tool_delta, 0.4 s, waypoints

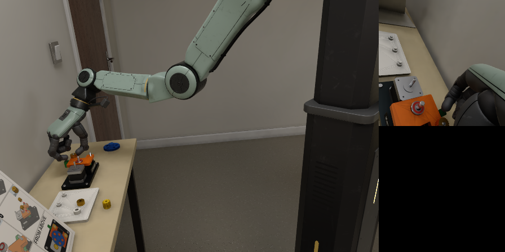R -413 419 846, 0 100 0, -73 0 -69, 13, tips 20 33 130, 24 78 131, 8 52 89, -13 48 79. Base. Camera 1313, -2 36 93, 100 6 0

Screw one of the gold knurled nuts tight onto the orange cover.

R504493501500500497497t504505498i500500500m500500500r500500500 B500500501
